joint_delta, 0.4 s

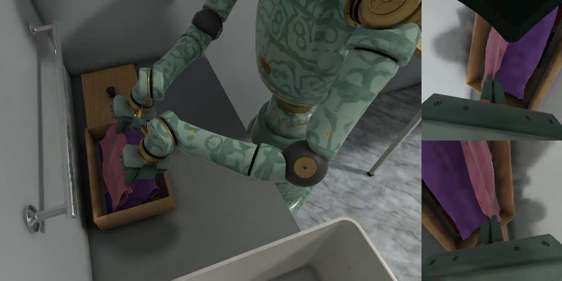R joints 45 -9 -44 62 17 -94 -12, 599 -14 104, 55 -17 -82, 83 -3 56, 3. L joints 47 27 -54 84 48 -74 -26, 605 158 104, 55 -11 -83, -83 3 -56, 2. Torso joints 338. Base. Camera 540 583 782, -21 -55 -81, -94 35 -1

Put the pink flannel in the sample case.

R457515477532469516524499 L457517492530446533519498 B500500500
